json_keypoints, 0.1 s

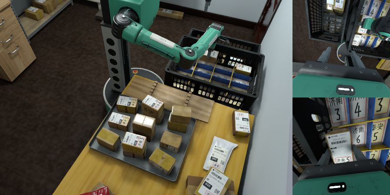R 555 124 796, 0 8 -100, 0 -100 -8, 72. L 450 273 1047, 0 0 -100, -1 -100 0, 68. Base. Camera 628 -1222 1916, -24 57 -79, 92 38 0
{"right": {"points": [555.6, 115.3, 916.0, 555.2, 170.2, 799.8, 554.9, 78.6, 792.9]}, "left": {"points": [450.3, 273.6, 1166.7, 449.7, 229.4, 1046.8, 450.3, 317.5, 1046.7]}, "base": [0.0, 0.0, 0.000]}

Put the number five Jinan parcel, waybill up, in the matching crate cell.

{"right": {"points": [554.2, 116.5, 905.0, 554.0, 168.9, 788.5, 553.8, 81.2, 782.2]}, "left": {"points": [450.2, 274.0, 1166.7, 449.7, 229.6, 1046.8, 450.2, 317.8, 1046.7]}}
